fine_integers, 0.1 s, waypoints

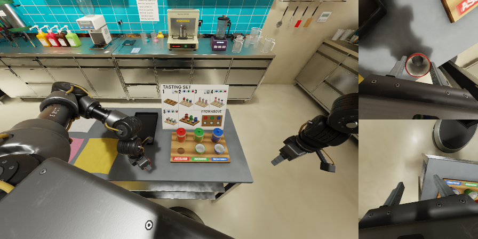R 485 -310 193, 0 0 -100, -63 77 0, 76. L 310 285 52, 9 -6 -99, -49 -87 1, 59. Base. Head 20 49. Camera 124 27 705, 62 23 -75, 34 -94 0
48486,-30975,19290,-10580,29555,36,7643,31046,28454,5172,29958,-7895,1624,5894,0,0,0,3494,8512

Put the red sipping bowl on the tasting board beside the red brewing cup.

48498,-31001,19310,-10696,29554,17,7643,31420,28053,7160,29968,-7899,1619,5628,-1,3,1,3412,8518
